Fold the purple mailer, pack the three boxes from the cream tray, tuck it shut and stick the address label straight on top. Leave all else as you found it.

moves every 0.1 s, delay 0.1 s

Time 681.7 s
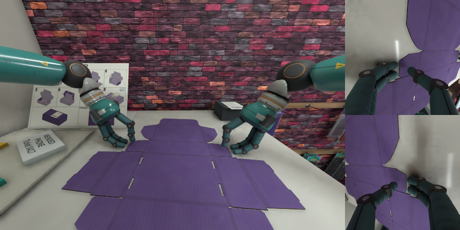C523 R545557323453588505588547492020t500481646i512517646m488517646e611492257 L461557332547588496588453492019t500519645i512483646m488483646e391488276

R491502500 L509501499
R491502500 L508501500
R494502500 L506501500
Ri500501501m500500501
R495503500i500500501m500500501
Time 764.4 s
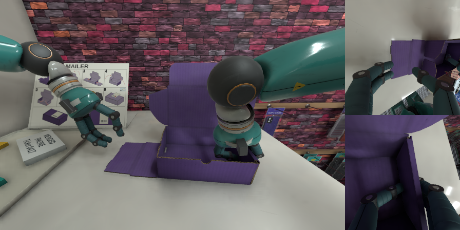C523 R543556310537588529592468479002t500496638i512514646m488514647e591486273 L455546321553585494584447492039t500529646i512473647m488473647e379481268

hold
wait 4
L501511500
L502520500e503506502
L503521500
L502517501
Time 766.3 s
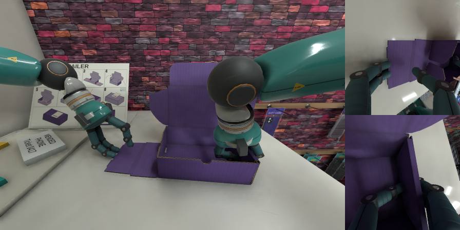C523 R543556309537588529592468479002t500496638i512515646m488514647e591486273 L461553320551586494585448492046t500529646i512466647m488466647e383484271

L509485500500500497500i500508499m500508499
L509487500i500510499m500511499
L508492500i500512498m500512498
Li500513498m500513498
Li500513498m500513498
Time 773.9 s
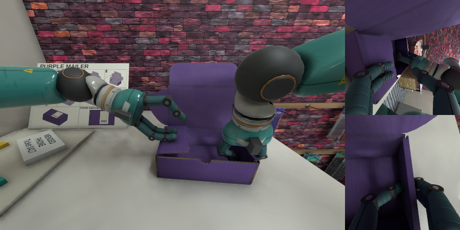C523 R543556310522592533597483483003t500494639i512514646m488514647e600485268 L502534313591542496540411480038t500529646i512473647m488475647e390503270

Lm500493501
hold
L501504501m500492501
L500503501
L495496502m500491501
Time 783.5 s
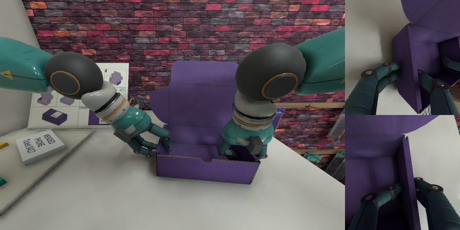C523 R543556309522592533597483483003t500494640i512513647m488513647e600485268 L491551315549583526587456475017t500522646i512488645m488488644e393485278

L504503499500497510500i500499500m500499500
L505504500501495515500t500501500
L506503500501494517500t500498500e533493519
L506503500502494518500t500498500
L506504500502493519500i500504499m500503499
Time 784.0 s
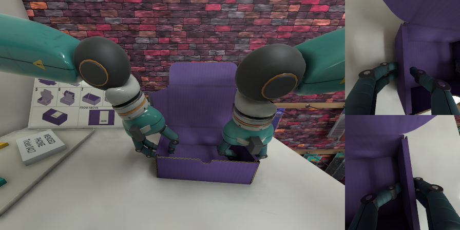C523 R544556309522592533597483483003t500494640i512513647m488513647e600485268 L493553314524592531597481483021t500522646i512484645m488484645e407482286

L506506500502493520500m500504499
L505507501502493520500i500505498
L505507501501493519500i500506498m500505498
L504505501501496512500m500506498
Li500507498
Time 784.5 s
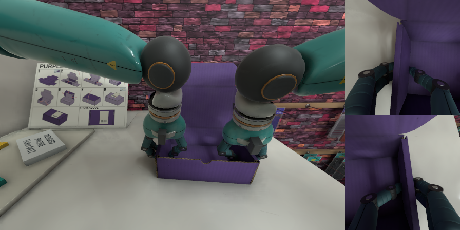C523 R543556309522592533597483483003t500494640i512513647m488513647e600485268 L493555315490593535599512495021t500522646i512484645m488484645e427481292

L502502500500500501500m500507498
Li500508498
Lt500495500i500499501m500498501
L502502500t500494500i500497502m500496502
L501502500t500494500
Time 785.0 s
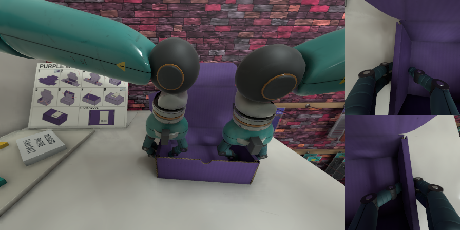C523 R544556309522592533597483483003t500494640i512513647m488513647e600485268 L494555315490593535599513495020t500519646i512482646m488482646e428481292

L498502501t500496498i500503499m500502499
L496502501t500488495i500512496m500511497
L496501500500500499500t500480490i500519493m500518493
L496500500t500477488i500519492m500517493
L496499500499501497500t500476489i500518493m500516494
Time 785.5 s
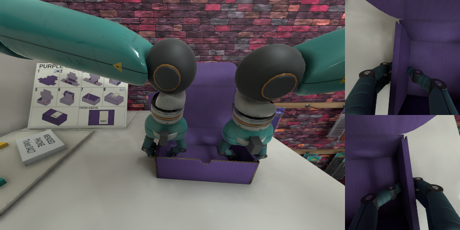C523 R543556309522592533597483483003t500493640i512513647m488513647e600485268 L493555315491593535599512494013t500516645i512485645m488486645e426481292

L497499500499501496500t500477489i500516494
L499499500500501497500
L500499500500501498500t500483492i500514495m500513496
L500499500500501498500m500513495
L500500500500501497500t500482491
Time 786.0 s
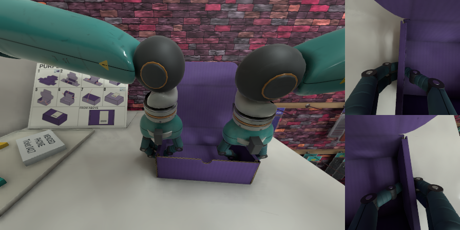C523 R543556309522592533597483483003t500494640i512513647m488513647e600485268 L492554315496594535600507493004t500511644i512490644m488490644e422481291

Li500514494
hold
hold
R500502500500499502500 L501502500500499502500
R500502500500499503500 L501505500500499505500
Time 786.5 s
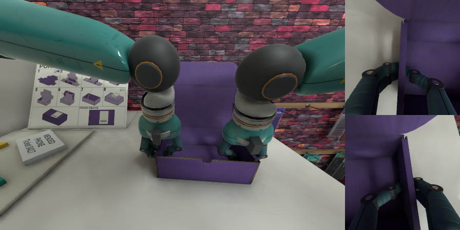C523 R544556309521592533597484484003t500494640i512513647m488513647e601485268 L492555315497594535600506493004t500510644i512490645m488490644e422481291

R501503500500498504500 L501507501500499506500
R501503500500498504500t500512494i500482492m500482492 L501507501500498505500
R501504500500498504500 L500510501500498505500
R501504500500498504500 L500512501500498506500i500516493m500514494
R501504500500498505500 L500514501500498506500t500481490i500515494m500513495
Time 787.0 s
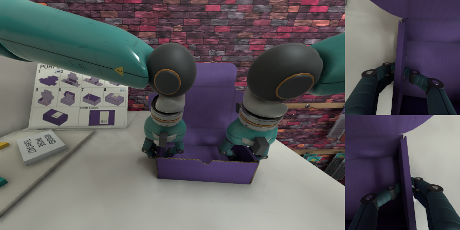C523 R544556310514593535599491487003t500493640i512513646m488513647e605485265 L493556315487592536599516496003t500509643i512489644m488489644e429482292

R501505500499498504500 L499516501500498506500
R501505500499499502500
L497514501
Lt500485493m500516494
hold
hold
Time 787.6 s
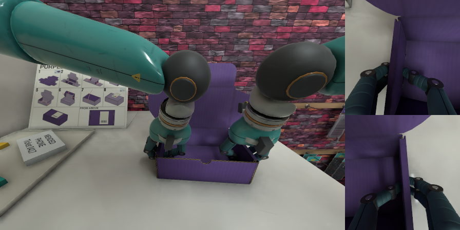C523 R544556310510593535599494489003t500493640i512513646m488513646e606485264 L493557315482591537598521498002t500506641i512486645m488487645e433482292

R501503500 L496511500498500498500
R501501500 L495509500498501496500
R501499501 L495507500498501495500
R501498501 L496506500498501495500
Rt500514492i500483493m500484493 L496506500
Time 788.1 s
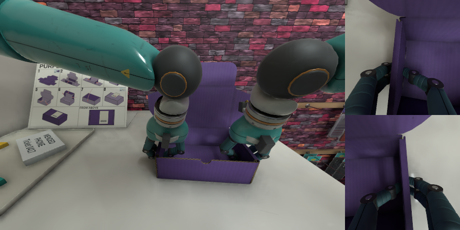C523 R544555309510593535599494489003t500492641i512512646m488512646e606484264 L493556315488593535599514496003t500507641i512487645m488487645e428482292

Rt500510495i500488495m500488495
Rt500508496i500489496m500490496
Rt500511495i500487495m500488495
R500500500t500509495i500489496m500490496
Rt500503499i500496499m500497499
Rt500499500i500501500m500501500
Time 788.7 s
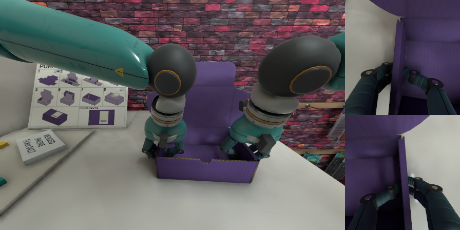C523 R544555309510593535599494488006t500490641i512513647m488514647e607484264 L493556315489593535599513496003t500507642i512487645m488487645e427482292

Rt500498500i500502500m500502500
Rt500497500i500503500m500503500
R500501501t500497500i500504500m500504500
Rt500484503i500513500m500513500
Rt500478504i500521500m500518500
Rt500473504i500526500m500523500
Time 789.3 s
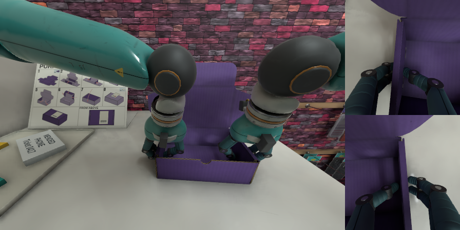C523 R544555310510593535599494488033t500475644i512526647m488525647e607484264 L493556315489593535599513496003t500507642i512487645m488487645e427482292

Rt500469501i500522500m500527499
Rt500469500i500524499m500530499
Rt500470499i500529499m500525500
Rt500480500i500525499m500523500
hold
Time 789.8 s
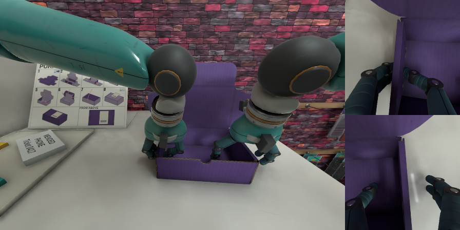C523 R544555309510593535599494488119t500430646i512567647m488566647e607484264 L493556315489593535599513496003t500507642i512487645m488487645e427482292

Rt500496500i500507499m500508499
Rt500497500i500503500
Rt500497499
Rt500499499
R500492500500500501500
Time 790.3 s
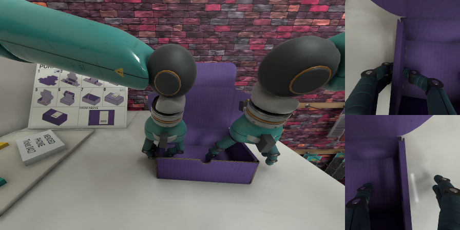C523 R544555309510593535599494488126t500425646i512574647m488574646e607484264 L493556315489593535599513496003t500507642i512487645m488487645e427482292

R501480499500499502500
R501472499499499503500
R501471500499499503500
R500471499496503506500
R498472498492509510500
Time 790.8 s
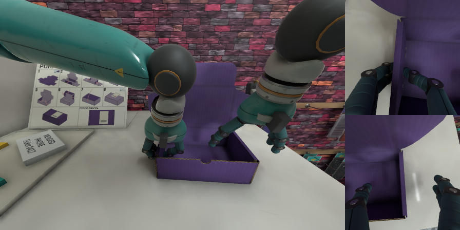C523 R544541308503594533599500488126t500425645i512574647m488574646e611476261 L493556315489593535599513496003t500507642i512487645m488487645e427482292

R495478498488515514500
R493486497485519517500
R493492497484521517500
R493495497484521517500
R493496496485521517500
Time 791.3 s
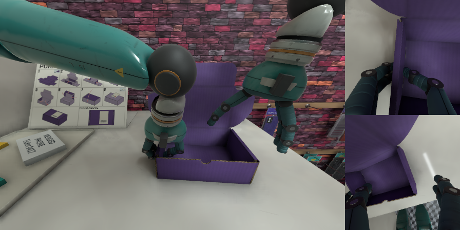C523 R540533306481598510586521453126t500425645i512574647m488574646e613475259 L493556315489593535599513496003t500507642i512487645m488487645e427482292

R493497496485521517500 Lt500483491i500516494m500515494
R493497497484521517500
R493498496484521517500
R493498496485521517500e510508488
R493498496484521517500
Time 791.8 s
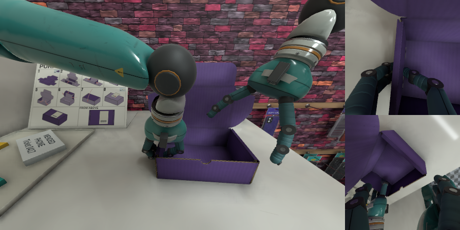C523 R536531303451587497551525418126t500425645i512574647m488574646e618480253 L493556315489593535599513496003t500507642i512487645m488487645e427482292

R492498496484520517500
R490499495484520517500
R488500496484520518500
R484501496484520518500
R474503498487515516500
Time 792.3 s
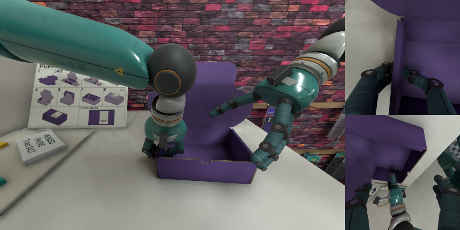C523 R529530301424565498510508401126t500425645i512574647m488574646e622488246 L493556315489593535599513496003t500507642i512487645m488487645e427482292

R461507501490507514500
R452510505494500512500
R449512506498495509500
R451514506500494507500
R457516506500494506500
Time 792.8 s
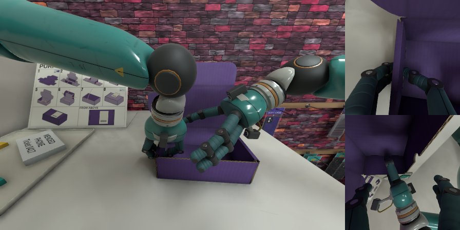C523 R504535303413548492509499400126t500425645i512574647m488574646e608503255 L493556315489593535599513496003t500507642i512487645m488487645e427482292

R472518504500496504500
R487520502
R497515501
R500507501
hold
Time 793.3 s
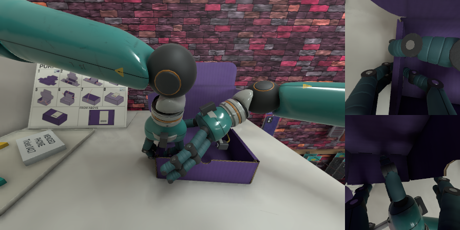C523 R497541304411544489512501401126t500425645i512574647m488574646e601509258 L493556315489593535599513496003t500507642i512487645m488487645e427482292

hold
R503501500t500500501
R504501500
R504507500 L497508500
R503516500 L497510500
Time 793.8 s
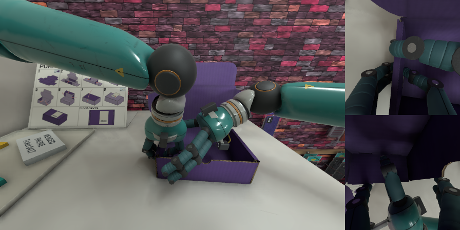C523 R497542304411544489513502401126t500425646i512574647m488574646e601509257 L493556315489593535599513496003t500507642i512487645m488487645e427482292

R503522499 L497511500
R503527499t500501500 L497512500
R504526500 Lt500484492i500517493m500516494
R504524501t500503501
Rt500505502
